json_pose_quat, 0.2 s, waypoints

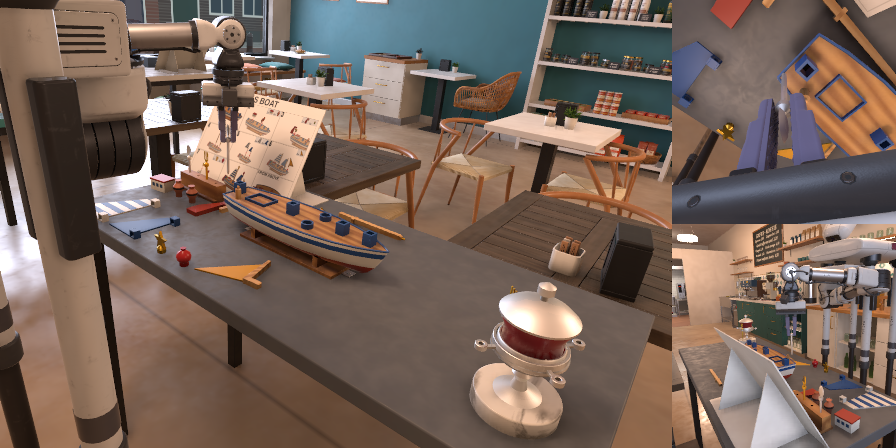R 652 211 220, -1 1 -100, 81 -58 -1, 12. Base. Camera -87 -639 502, 75 53 -40, 60 -79 8
{"arm": {"position": [0.652, 0.211, 0.220], "rotation": [0.006, -0.890, -0.456, 0.001], "gripper": 0.012}, "base": [0.000, 0.000, 0.000]}

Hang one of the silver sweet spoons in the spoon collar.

{"arm": {"position": [0.646, 0.156, 0.225], "rotation": [0.002, -0.916, -0.401, 0.000], "gripper": 0.000}}
